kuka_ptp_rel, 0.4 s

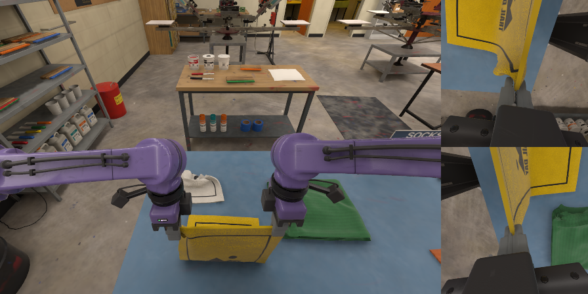R joints 143 39 50 126 -23 -86 -3, 348 -134 1121, -16 0 -99, 99 1 -16, 3. L joints 116 44 77 125 -31 -103 20, 344 107 1113, -16 0 -99, -99 -2 16, 7. Torso joints 839. Base. Head 0 41. Camera 134 0 1563, 75 0 -66, 0 -100 0

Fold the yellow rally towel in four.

R: PTP_REL {A1 -4.28, A2 -0.07, A3 -2.41, A4 4.54, A5 -2.48, A6 4.73, A7 0.02}
R: GRIP(0.0)
L: PTP_REL {A1 -5.66, A2 0.58, A3 -1.86, A4 4.32, A5 -3.41, A6 3.98, A7 0.74}
L: GRIP(6.1)
